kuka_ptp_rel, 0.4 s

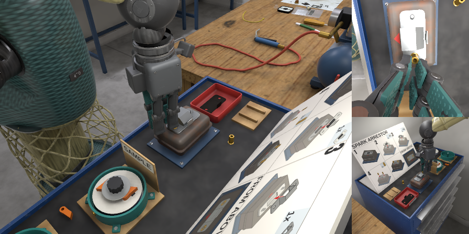R joints 161 14 14 107 -20 -59 144, 679 -201 89, 0 0 -100, 83 -56 0, 9. Torso joints 483. Camera 894 -516 438, -38 64 -67, 88 47 -5

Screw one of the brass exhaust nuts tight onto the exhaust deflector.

PTP_REL {A1 -1.40, A2 3.27, A3 2.77, A4 -0.77, A5 -4.25, A6 -1.58, A7 -11.20}
GRIP(19.3)
